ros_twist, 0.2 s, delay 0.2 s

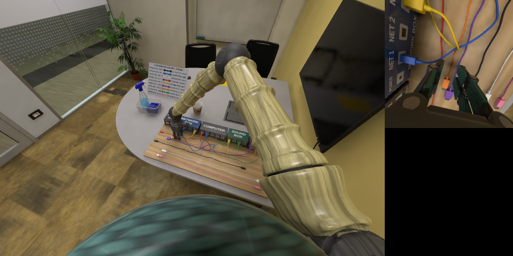R 786 -6 57, 0 0 -100, -88 48 0, 32. Camera 128 -12 886, 65 -10 -75, -15 -99 0

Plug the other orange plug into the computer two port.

twist: {linear: {x: 0.001, y: -0.002, z: -0.001}, angular: {x: 0.00, y: 0.00, z: 0.00}}
gripper: {position: 0.032}
